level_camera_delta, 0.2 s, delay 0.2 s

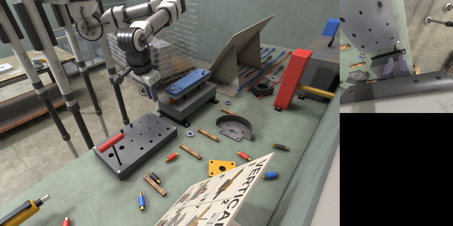R -82 383 585, 15 98 16, -69 -1 72, 16. Base. Camera 1343, -3 62 78, 100 5 0

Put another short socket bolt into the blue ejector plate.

R497526497500500500500 B500500500
